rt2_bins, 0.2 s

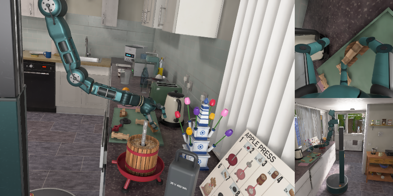R 635 -108 930, 62 2 -79, -79 -2 -62, 84, tips 0 -49 153, 44 26 152, -44 26 152. Base. Camera 167 -1250 1452, 31 90 -30, 95 -29 12

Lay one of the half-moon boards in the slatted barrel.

0 127 122 139 128 128 132 135 128 128 128 127 128 128 129 128 128 128 128 128
